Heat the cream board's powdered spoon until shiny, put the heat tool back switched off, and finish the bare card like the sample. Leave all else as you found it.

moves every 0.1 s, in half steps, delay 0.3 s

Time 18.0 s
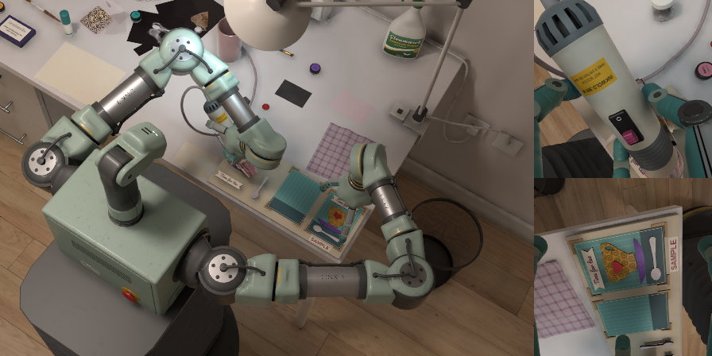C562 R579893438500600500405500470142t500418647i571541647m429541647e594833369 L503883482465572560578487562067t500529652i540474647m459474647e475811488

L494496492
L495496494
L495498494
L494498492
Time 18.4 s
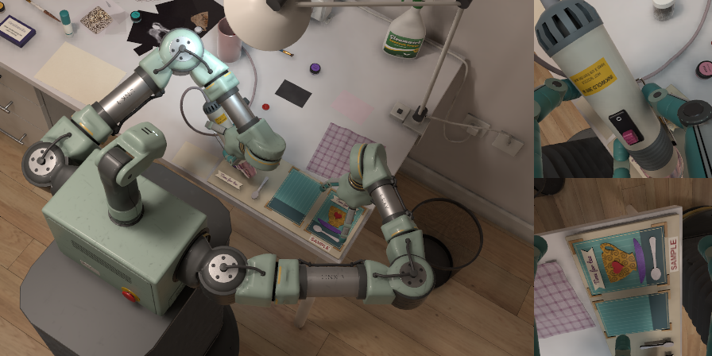C562 R579893438500600500405500470142t500418647i571541647m429541647e594833369 L503883482465572560578487562067t500529652i540474647m459474647e475811488

L494496492
L494496492
L495496494
L495496494
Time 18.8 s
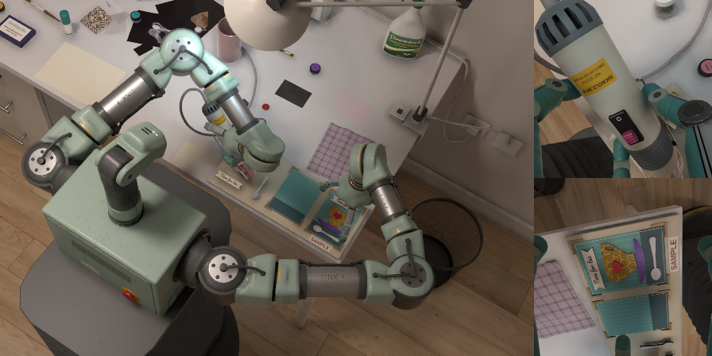C562 R579893438500600500405500470142t500418647i571541647m429541647e594833369 L502883481465572560578487562067t500529652i540474647m459474647e475811487

L495496494
L495496494
L495496494
L495496494
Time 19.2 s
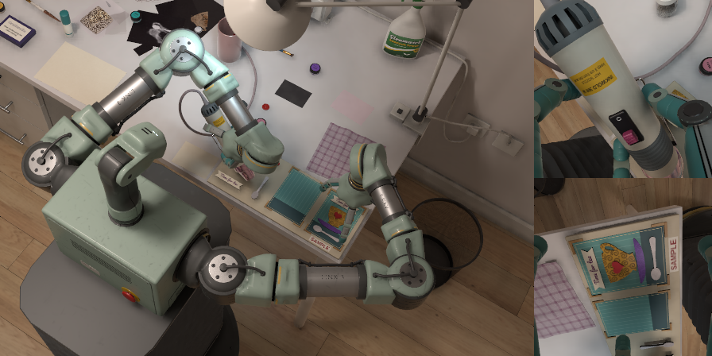C562 R579893438500600500405500470142t500418647i571541647m429541647e594833369 L502883480465572560578487562067t500529652i540474647m459474647e475811487

L495496494
L495496494
L495496494
L495496494
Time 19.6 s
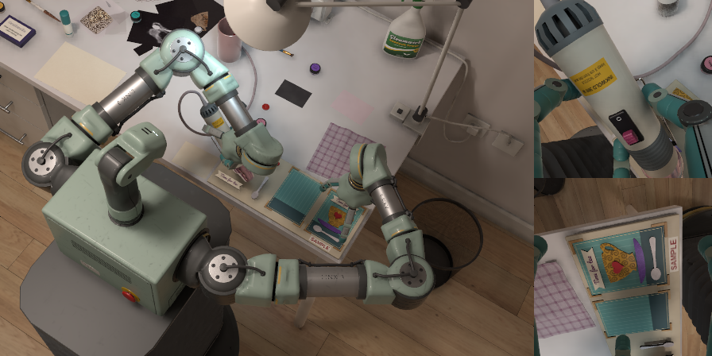C562 R579893438500600500405500470142t500418647i571541647m429541647e594833369 L501883479465572560578487562067t500529652i540474647m459474647e475811487

L495496494
L495496494
L495498494
L495498494
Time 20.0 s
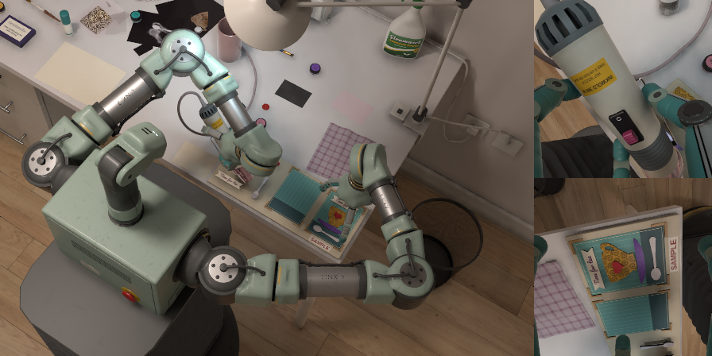C562 R579893438500600500405500470142t500418647i571541647m429541647e594833369 L501883478465572560578487562067t500529652i540474647m459474647e475811487

hold
L495496496
L495496494
L495496494
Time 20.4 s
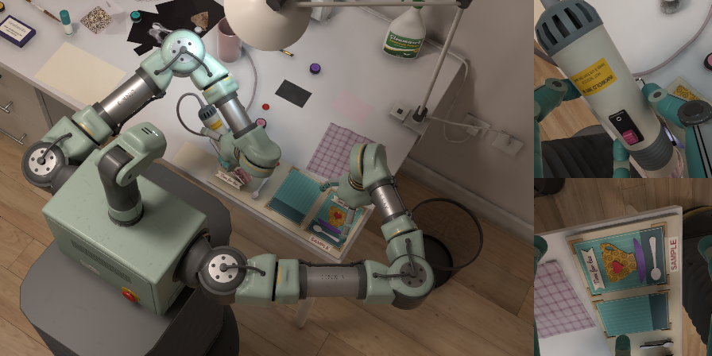C562 R579893438500600500405500470142t500418647i571541647m429541647e594833369 L500884477465572560578487562067t500529652i540474647m459474647e475812487

L495496494
L495496494
L495496494
L495496494
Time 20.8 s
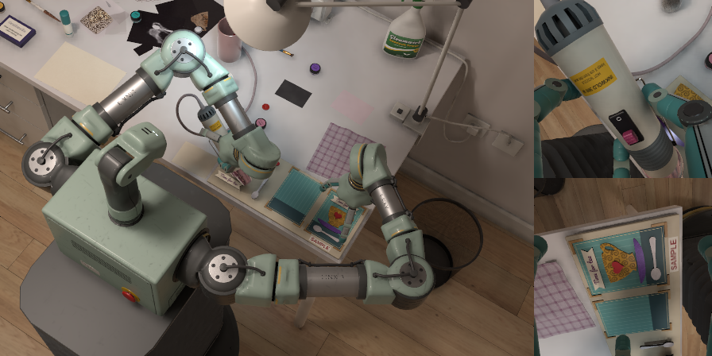C562 R579893438500600500405500470142t500418647i571541647m429541647e594833369 L500884477465572560578487561067t500529652i540474647m459474647e476812487

hold
L494496497
hold
hold
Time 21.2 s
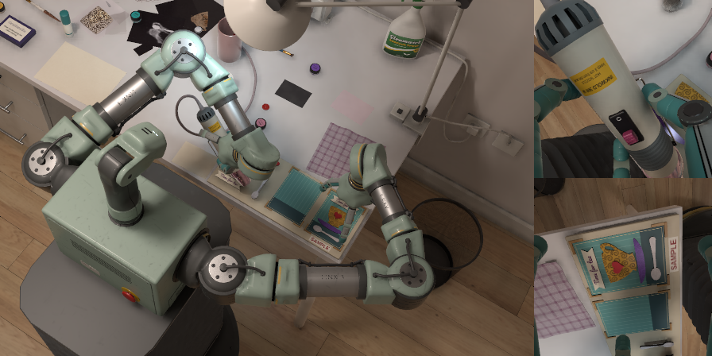C562 R579893438500600500405500470142t500418647i571541647m429541647e594833369 L499883476465572560578487561067t500529652i540474647m459474647e476812487

hold
hold
hold
L484480513499486494500e481486515
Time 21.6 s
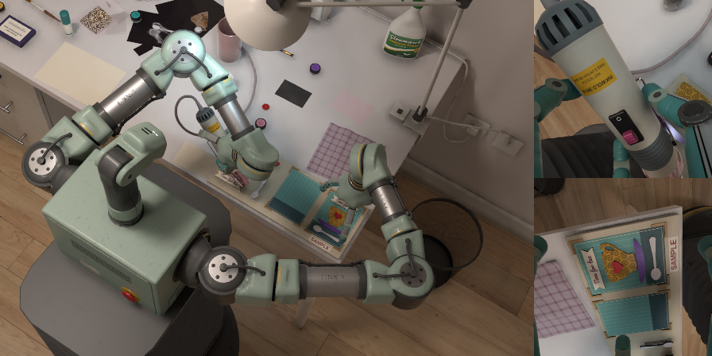C562 R579893438500600500405500470142t500418647i571541647m429541647e594833369 L499883476465572560578487562067t500529652i540474647m459474647e476812487

L469464527497472486500e455474535
L451450548494456476500
L441452563494448471500
L438470576493442470500
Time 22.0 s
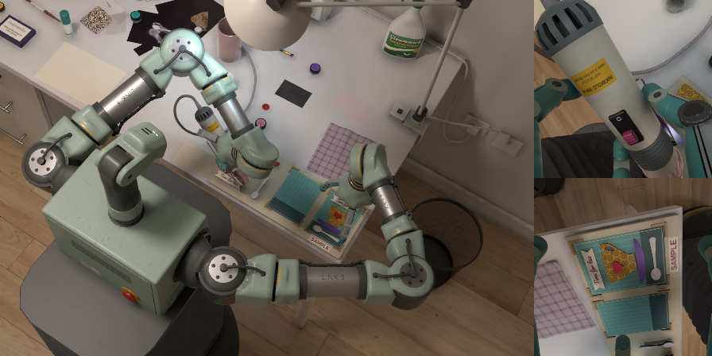C562 R579893438500600500405500470142t500418647i571541647m429541647e594833369 L498882477463573558575486565067t500529652i540474647m459474647e475811487

L440492584492440468500
L443514589492440468500
L443524593494440467500
L442530596495440469500
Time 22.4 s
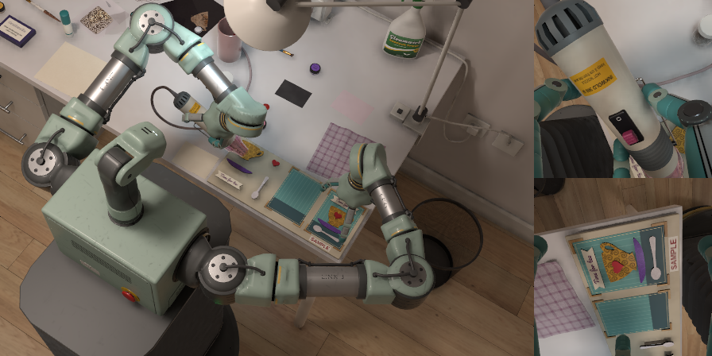C562 R579893438500600500405500470142t500418647i571541647m429541647e594833369 L488876488461581543548478585068t500529652i540474647m459474647e459808500

L442530596494440467500
L442532596492440468500
L444532595494440467500
L442532596494440467500
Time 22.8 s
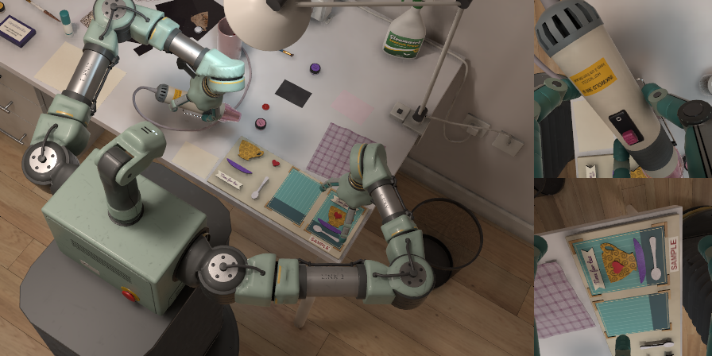C562 R579893438500600500405500470142t500418647i571541647m429541647e594833369 L479881504465590525509477597068t500529652i540474647m459474647e437816513

L442532596494440467500
L442532596492442468500
L443534593493442470500
L448538582494446471500e420568490
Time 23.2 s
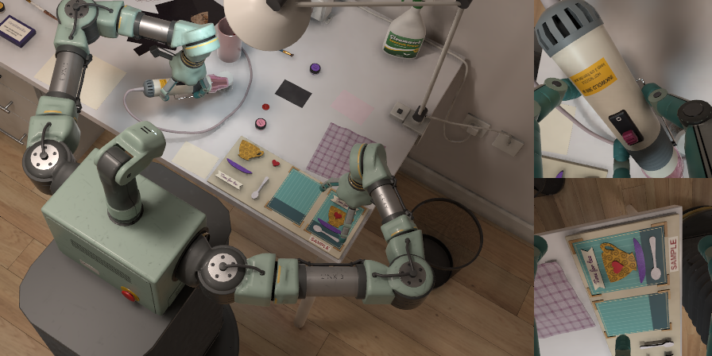C562 R579893438500600500405500470142t500418647i571541647m429541647e594833369 L470888521478597510469484594068t500529652i540475647m459474647e415827519

L458544565496454475500
L470554543498470483500
L484560525
L493562508
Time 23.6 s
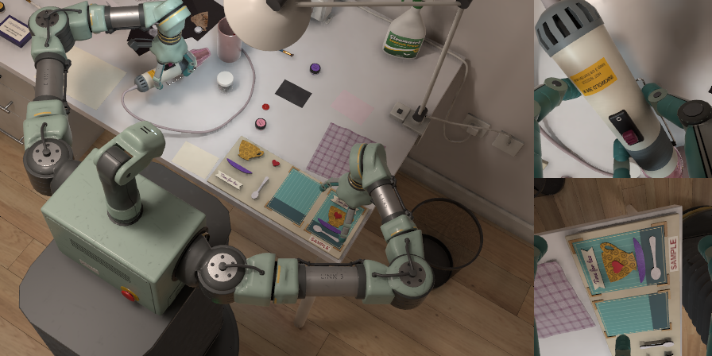C562 R579893438500600500405500470142t500418647i571541647m429541647e594833368 L461895536494600500437496578068t500529652i540475647m459474647e397838518

L498558501
L499546498
L501532497
hold
